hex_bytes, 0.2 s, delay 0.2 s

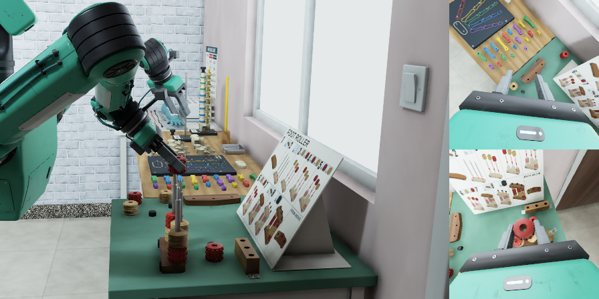R -98 295 1247, 71 69 10, 14 0 -99, 42. L -131 229 1681, 38 82 43, 75 0 -66, 51. Camera 523, 1 20 98, 100 -3 0

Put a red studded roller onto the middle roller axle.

7618078A7800800800B608017F88018008008008A0
